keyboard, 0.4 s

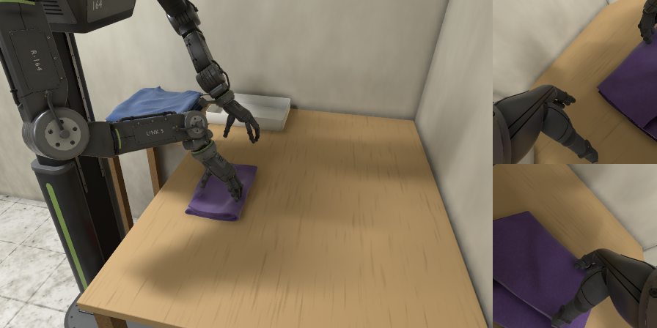R -68 570 764, -17 99 4, 97 17 -19, 81, tips 12 -10 103, 17 81 106, 3 90 105, -11 91 102, -24 88 86. L -17 535 995, 1 100 0, -94 1 33, 81, tips 13 11 103, 18 -85 105, 3 -90 105, -10 -90 102, -24 -88 86. Base. Camera 612, 0 54 84, 100 0 0

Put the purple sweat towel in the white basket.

R> a2 r11 s4 k1 l2 index 0 3 -1 middle 0 -1 0 ring 0 -1 1 L> a3 f1 s15 q1
